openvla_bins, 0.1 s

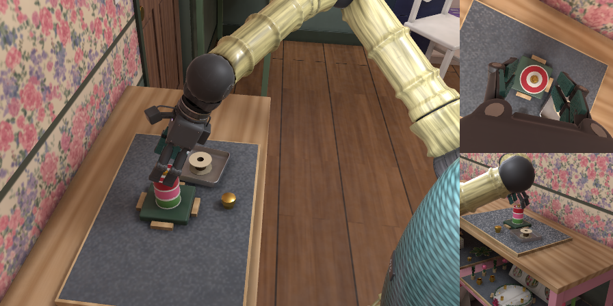R -138 23 850, -45 68 58, -1 -65 76, 74. Camera 730, 2 -75 -66

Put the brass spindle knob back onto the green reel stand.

140 131 131 128 135 120 137
